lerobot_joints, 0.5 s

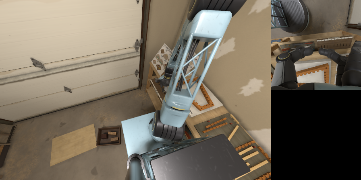R joints 29 27 -2 137 4 17 -28, 431 -223 151, 0 1 -100, 99 -13 0, 16, tips 0 -21 158, 30 122 160, 0 18 160, -30 122 160. Torso joints 651. Base. Head -16 57. Camera 6 185 929, 52 -15 -84, -27 -96 0
{"j1.pos": 29.4, "j2.pos": 26.8, "j3.pos": -2.0, "j4.pos": 136.8, "j5.pos": 4.0, "j6.pos": 16.9, "j7.pos": -27.6, "grip.pos": 10, "thumb_x.pos": 0.0, "thumb_y.pos": -20.7, "thumb_z.pos": 157.8, "index_x.pos": 30.3, "index_y.pos": 121.9, "index_z.pos": 159.5, "middle_x.pos": 0.0, "middle_y.pos": 18.4, "middle_z.pos": 159.9, "ring_x.pos": -30.3, "ring_y.pos": 121.8, "ring_z.pos": 159.6, "t1.pos": 651.2, "forward.pos": 0.0, "left.pos": 0.0, "turn_left.pos": 0.0, "pan.pos": -15.9, "tilt.pos": 57.3}

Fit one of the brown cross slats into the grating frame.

{"j1.pos": 29.6, "j2.pos": 26.7, "j3.pos": -1.9, "j4.pos": 136.9, "j5.pos": 4.1, "j6.pos": 16.8, "j7.pos": -27.7, "grip.pos": 10, "thumb_x.pos": 0.0, "thumb_y.pos": -20.6, "thumb_z.pos": 157.8, "index_x.pos": 30.3, "index_y.pos": 126.1, "index_z.pos": 155.3, "middle_x.pos": 0.0, "middle_y.pos": 18.7, "middle_z.pos": 160.1, "ring_x.pos": -30.3, "ring_y.pos": 126.1, "ring_z.pos": 155.3, "t1.pos": 651.1, "forward.pos": -0.4, "left.pos": 0.0, "turn_left.pos": -6.5, "pan.pos": -15.9, "tilt.pos": 57.3}
